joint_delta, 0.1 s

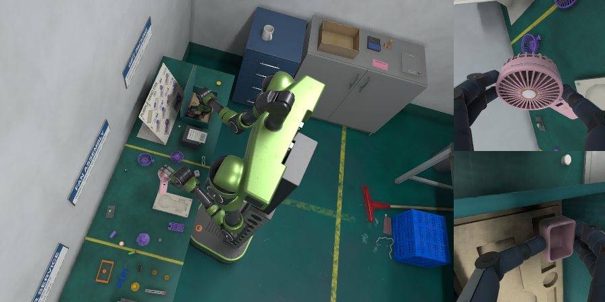R joints 24 13 62 -6 -90 -40, 513 -378 830, 39 19 -90, 88 20 43, 30, tips 0 11 133, 12 58 147, -12 58 147. L joints -15 -25 128 0 -95 0, 408 134 1023, 72 -19 -67, -65 18 -74, 74, tips 0 47 145, 12 -44 147, -12 -45 147. Torso joints 798. Base. Camera 32 657 2666, 9 -44 -89, -88 -46 14

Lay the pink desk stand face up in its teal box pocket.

R499504488499509501485t500505496i500492501m500492501 L500500500500500500485t500484498i500513499m500513499 B500500500
